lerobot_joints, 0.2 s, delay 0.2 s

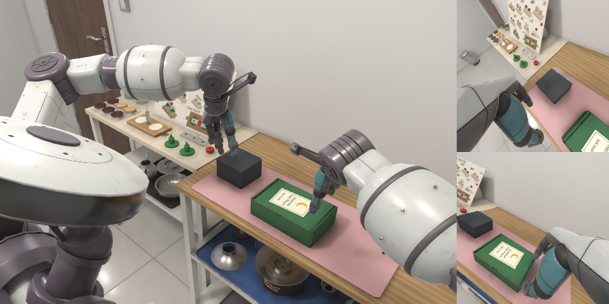R joints 135 54 -86 120 73 -68 66, 714 -103 178, -3 21 -98, 99 16 1, 38, tips 21 18 153, 22 98 154, 9 54 93. L joints 151 50 -101 111 95 -100 134, 701 206 202, -3 -39 -92, -26 -89 38, 39, tips 21 -17 153, 21 -99 155, 8 -54 93. Torso joints 277. Base. Camera 54 -395 750, 62 57 -53, 67 -74 -1
{"right_j1.pos": 134.6, "right_j2.pos": 54.0, "right_j3.pos": -85.8, "right_j4.pos": 120.4, "right_j5.pos": 72.5, "right_j6.pos": -68.2, "right_j7.pos": 65.7, "right_grip.pos": 32, "right_thumb_x.pos": 21.4, "right_thumb_y.pos": 17.9, "right_thumb_z.pos": 153.1, "right_index_x.pos": 21.5, "right_index_y.pos": 98.0, "right_index_z.pos": 154.2, "right_middle_x.pos": 8.6, "right_middle_y.pos": 54.2, "right_middle_z.pos": 93.2, "left_j1.pos": 151.4, "left_j2.pos": 50.3, "left_j3.pos": -100.8, "left_j4.pos": 110.9, "left_j5.pos": 94.6, "left_j6.pos": -99.7, "left_j7.pos": 134.1, "left_grip.pos": 33, "left_thumb_x.pos": 21.2, "left_thumb_y.pos": -16.9, "left_thumb_z.pos": 153.5, "left_index_x.pos": 21.4, "left_index_y.pos": -99.3, "left_index_z.pos": 154.8, "left_middle_x.pos": 8.1, "left_middle_y.pos": -54.2, "left_middle_z.pos": 93.3, "t1.pos": 276.5, "forward.pos": 0.0, "left.pos": 0.0, "turn_left.pos": 0.0}

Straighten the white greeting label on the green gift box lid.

{"right_j1.pos": 138.1, "right_j2.pos": 59.2, "right_j3.pos": -84.3, "right_j4.pos": 123.8, "right_j5.pos": 78.2, "right_j6.pos": -70.6, "right_j7.pos": 63.2, "right_grip.pos": 31, "right_thumb_x.pos": 21.6, "right_thumb_y.pos": 17.9, "right_thumb_z.pos": 153.1, "right_index_x.pos": 21.5, "right_index_y.pos": 98.1, "right_index_z.pos": 154.2, "right_middle_x.pos": 8.6, "right_middle_y.pos": 54.2, "right_middle_z.pos": 93.3, "left_j1.pos": 151.4, "left_j2.pos": 50.2, "left_j3.pos": -100.9, "left_j4.pos": 110.8, "left_j5.pos": 94.5, "left_j6.pos": -99.7, "left_j7.pos": 134.1, "left_grip.pos": 33, "left_thumb_x.pos": 21.2, "left_thumb_y.pos": -17.3, "left_thumb_z.pos": 153.5, "left_index_x.pos": 21.2, "left_index_y.pos": -98.6, "left_index_z.pos": 154.8, "left_middle_x.pos": 8.1, "left_middle_y.pos": -54.2, "left_middle_z.pos": 93.3, "t1.pos": 276.4, "forward.pos": 0.0, "left.pos": 0.1, "turn_left.pos": 0.0}
